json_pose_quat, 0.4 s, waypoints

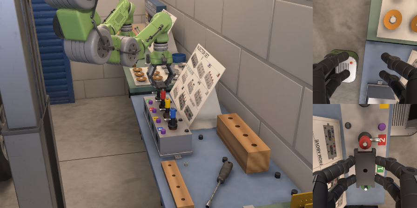R 387 220 180, 0 0 -100, -100 -1 0, 30, tips 19 -22 146, 18 24 146, -18 23 146, -18 -22 146. L 281 543 198, 0 0 -100, 100 9 0, 56, tips 18 36 147, 18 -36 147, -18 -36 147, -18 36 147. Base. Camera 131 -1096 682, 16 90 -41, 98 -18 -2
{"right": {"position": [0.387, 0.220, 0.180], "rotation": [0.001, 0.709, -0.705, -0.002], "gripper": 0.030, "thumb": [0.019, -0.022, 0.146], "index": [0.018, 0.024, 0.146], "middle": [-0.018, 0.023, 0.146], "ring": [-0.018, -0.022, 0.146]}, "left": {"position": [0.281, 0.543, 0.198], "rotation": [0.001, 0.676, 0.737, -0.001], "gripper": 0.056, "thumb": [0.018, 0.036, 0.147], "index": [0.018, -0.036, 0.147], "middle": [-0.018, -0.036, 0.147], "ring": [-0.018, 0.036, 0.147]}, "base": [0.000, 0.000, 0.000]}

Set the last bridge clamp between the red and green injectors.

{"right": {"position": [0.387, 0.221, 0.156], "gripper": 0.015, "thumb": [0.019, 0.001, 0.136], "index": [0.018, -0.011, 0.130], "middle": [-0.018, -0.010, 0.130], "ring": [-0.018, 0.011, 0.130]}, "left": {"position": [0.281, 0.543, 0.199], "gripper": 0.055}}
